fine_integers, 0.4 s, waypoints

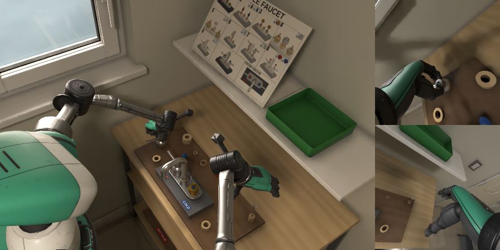R 570 27 327, 0 0 -100, 100 0 0, 96, tips 15 -12 123, 21 106 124, 4 106 125, -13 107 122, -28 104 102. L 425 534 68, 1 0 -100, 25 -97 0, 21, tips 15 -29 125, 24 -64 126, 7 -65 126, -10 -41 66, -22 -39 60. Base. Camera 195 -479 1237, 22 65 -73, 95 -31 2
56983,2725,32722,-22177,-22205,-12,9600,1494,-1202,12307,2111,10564,12424,394,10632,12533,-1255,10668,12163,-2815,10435,10223,42497,53392,6825,31141,3991,121,2062,1518,-2867,12499,2427,-6392,12582,671,-6466,12600,-1023,-4063,6615,-2157,-3924,5985,0,0,0

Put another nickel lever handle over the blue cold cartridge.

56977,2715,32725,-22177,-22205,-13,9600,1492,-1200,12307,2112,10562,12425,393,10631,12533,-1256,10666,12164,-2816,10434,10224,42589,53245,7171,31138,3989,119,117,1677,-4911,11829,2220,-5511,12277,548,-5528,12160,-1020,-4063,6211,-2008,-3927,5574,-1,0,-2
